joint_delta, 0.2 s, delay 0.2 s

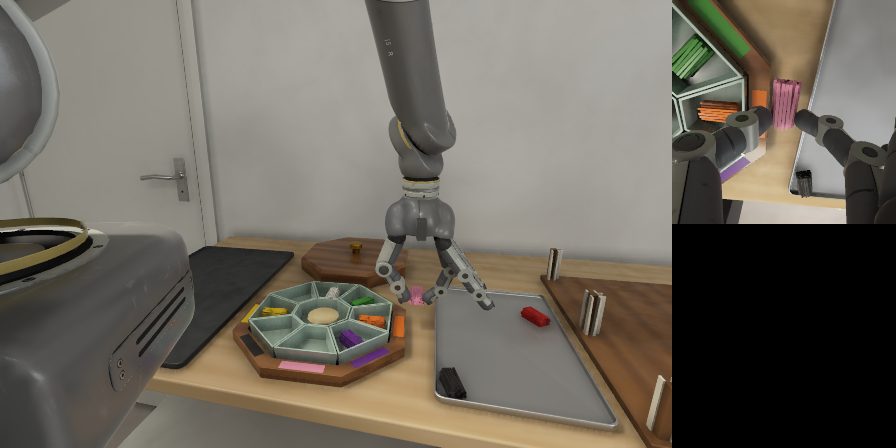R joints 52 41 9 108 -19 34 55, 441 -372 897, 4 -2 -100, -18 -98 1, 20, tips 0 -23 176, 30 111 168, 0 20 178, -30 111 168. Torso joints 833. Base. Camera -155 -222 1193, 96 -1 -27, -2 -100 -2

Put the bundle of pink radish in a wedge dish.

R445422490668503397610485t500504499i500502499m500493498r500502499 B500500500
